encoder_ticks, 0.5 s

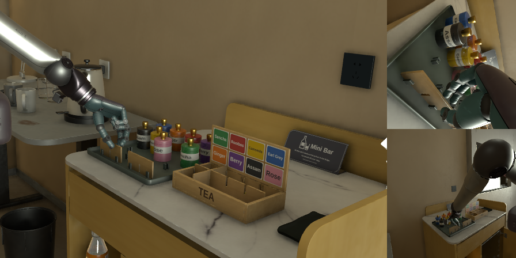R joints -80 74 -55 106 30 13 17, 499 151 54, 0 -50 -86, 100 1 -1, 13, tips 15 33 125, 24 61 125, 7 60 126, -10 40 66, -21 39 59. Torso joints 732. Base. Camera -142 -871 417, 65 72 -25, 75 -66 5
1143,2892,1417,3258,2389,2194,2246,13,15,33,125,24,61,125,7,60,126,-10,40,66,-21,39,59,732,0,0,2048

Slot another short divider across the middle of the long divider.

1148,2909,1427,3250,2395,2186,2254,0,15,39,124,24,51,125,7,52,126,-10,40,65,-21,38,59,732,0,0,2048
